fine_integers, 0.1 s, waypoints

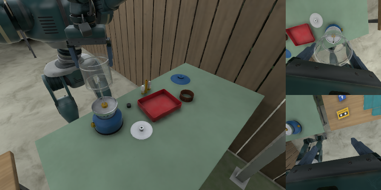R 323 -446 453, 0 0 -100, 0 -100 0, 110. L 407 -15 338, 0 0 -100, -57 -82 0, 104. Base. Camera 858 -179 570, -58 50 -65, 65 76 0
32250,-44617,45343,31415,6,4,11000,40717,-1515,33772,29987,-9293,-29,10371,0,0,0

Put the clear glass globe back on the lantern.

32250,-44620,45336,31414,6,2,11000,40717,-1515,22772,30011,-9189,-28,9779,-28,3,1
